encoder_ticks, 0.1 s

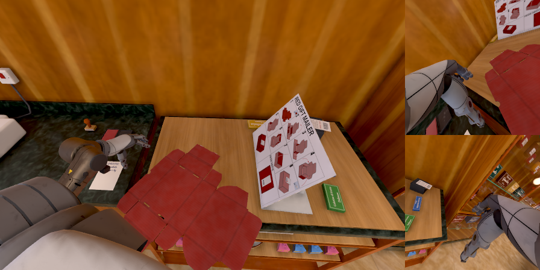R joints 13 80 4 132 56 -76 50, 565 -451 425, 20 -1 -98, 98 -8 20, 104, tips 9 -10 133, 25 112 135, 6 113 135, -11 113 131. L joints -30 30 27 130 50 -56 -9, 373 529 131, 26 -1 -97, -97 3 -26, 104, tips 9 10 133, 24 -111 135, 7 -112 135, -11 -113 131. Torso joints 914. Base. Head 33 45. Camera 125 38 727, 59 39 -71, 55 -83 -1
2199,2960,2090,3547,2690,1179,2620,104,9,-10,133,25,112,135,6,113,135,-11,113,131,1707,2392,2353,3525,2617,1407,1942,104,9,10,133,24,-111,135,7,-112,135,-11,-113,131,914,0,0,2048,2429,2559

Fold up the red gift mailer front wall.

2201,2962,2090,3554,2689,1175,2626,104,9,-10,133,25,112,135,7,113,135,-11,113,131,1705,2394,2356,3522,2625,1410,1938,103,9,10,133,25,-113,135,7,-113,135,-11,-114,131,914,-16,23,2047,2429,2559
